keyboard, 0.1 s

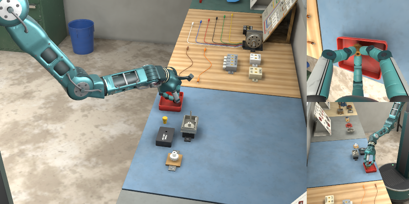R 87 886 1416, 28 89 36, -56 45 -69, 9, tips 0 -13 152, 11 7 153, -10 6 152. Camera 921, 0 54 84, 100 0 0

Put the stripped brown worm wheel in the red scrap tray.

> z3 thumb 0 -1 0
